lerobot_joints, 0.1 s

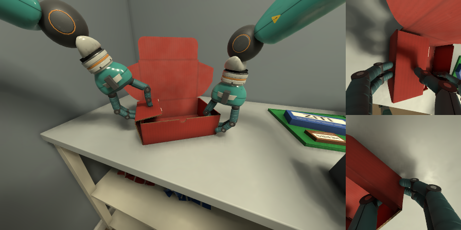R joints 105 44 -118 84 -68 48 -7, 521 -148 853, 5 7 -100, -55 -83 -9, 4, tips 0 -19 147, 12 0 138, -12 4 145. L joints 99 58 -104 98 -82 32 -16, 536 105 912, 29 -42 -86, 22 -84 49, 44, tips 0 31 145, 12 -30 146, -12 -30 146. Torso joints 483. Base. Head 0 28. Camera 199 0 1067, 88 0 -47, 0 -100 0
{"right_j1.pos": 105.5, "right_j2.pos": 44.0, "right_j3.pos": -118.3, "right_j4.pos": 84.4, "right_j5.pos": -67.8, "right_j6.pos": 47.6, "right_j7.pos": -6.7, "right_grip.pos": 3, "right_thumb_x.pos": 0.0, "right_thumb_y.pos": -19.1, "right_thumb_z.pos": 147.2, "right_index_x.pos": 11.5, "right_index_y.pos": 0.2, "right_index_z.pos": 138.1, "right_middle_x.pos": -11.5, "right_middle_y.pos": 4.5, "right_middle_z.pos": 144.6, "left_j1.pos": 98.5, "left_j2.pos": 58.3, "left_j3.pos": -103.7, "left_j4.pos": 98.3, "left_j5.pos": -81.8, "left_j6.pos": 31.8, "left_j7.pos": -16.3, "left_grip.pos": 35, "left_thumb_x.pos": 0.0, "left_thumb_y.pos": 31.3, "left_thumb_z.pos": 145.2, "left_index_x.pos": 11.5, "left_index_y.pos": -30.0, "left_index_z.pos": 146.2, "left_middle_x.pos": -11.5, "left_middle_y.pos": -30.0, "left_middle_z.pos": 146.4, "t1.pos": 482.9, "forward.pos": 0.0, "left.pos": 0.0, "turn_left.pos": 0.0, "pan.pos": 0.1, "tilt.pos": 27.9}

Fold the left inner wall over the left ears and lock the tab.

{"right_j1.pos": 105.2, "right_j2.pos": 43.6, "right_j3.pos": -118.4, "right_j4.pos": 84.0, "right_j5.pos": -67.7, "right_j6.pos": 47.8, "right_j7.pos": -6.9, "right_grip.pos": 0, "right_thumb_x.pos": 0.0, "right_thumb_y.pos": -10.9, "right_thumb_z.pos": 145.2, "right_index_x.pos": 11.5, "right_index_y.pos": -8.7, "right_index_z.pos": 133.4, "right_middle_x.pos": -11.5, "right_middle_y.pos": 4.1, "right_middle_z.pos": 144.5, "left_j1.pos": 100.3, "left_j2.pos": 57.1, "left_j3.pos": -104.8, "left_j4.pos": 98.1, "left_j5.pos": -83.8, "left_j6.pos": 33.5, "left_j7.pos": -13.2, "left_grip.pos": 34, "left_thumb_x.pos": 0.0, "left_thumb_y.pos": 30.8, "left_thumb_z.pos": 145.0, "left_index_x.pos": 11.5, "left_index_y.pos": -29.7, "left_index_z.pos": 146.1, "left_middle_x.pos": -11.5, "left_middle_y.pos": -28.1, "left_middle_z.pos": 146.3, "t1.pos": 482.3, "forward.pos": 0.0, "left.pos": 0.0, "turn_left.pos": 0.0, "pan.pos": 0.1, "tilt.pos": 27.9}
